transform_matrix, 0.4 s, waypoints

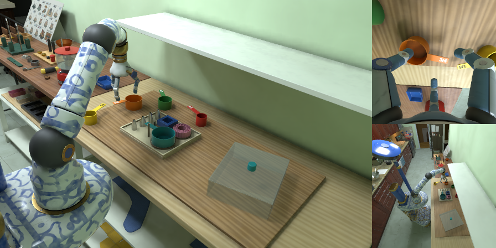R 536 329 967, 5 2 -100, -87 49 -4, 91, tips 0 -54 146, 46 26 147, -46 27 147. Base. Camera -216 -694 1585, 65 55 -52, 68 -73 6
matrix: -0.492 -0.869 0.053 0.536 -0.870 0.493 0.017 0.329 -0.041 -0.038 -0.998 0.967; gripper: 0.091; thumb: 0.000 -0.054 0.146; index: 0.046 0.026 0.147; middle: -0.046 0.027 0.147
base: 0.000 0.000 0.000

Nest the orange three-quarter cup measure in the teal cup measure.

matrix: -0.207 -0.970 0.129 0.594 -0.976 0.214 0.040 0.328 -0.067 -0.118 -0.991 0.944; gripper: 0.093; thumb: 0.000 -0.055 0.146; index: 0.047 0.027 0.147; middle: -0.047 0.028 0.147
